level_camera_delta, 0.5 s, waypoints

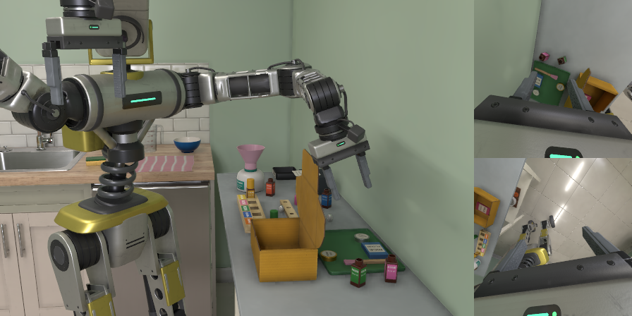R -245 90 796, 0 100 0, -63 0 -77, 110. L 241 310 962, 33 94 2, -94 33 -12, 61. Base. Camera 1366, 0 25 97, 100 0 0

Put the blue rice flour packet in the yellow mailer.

R500500500500500500500 L583557564475431498500 B500500500
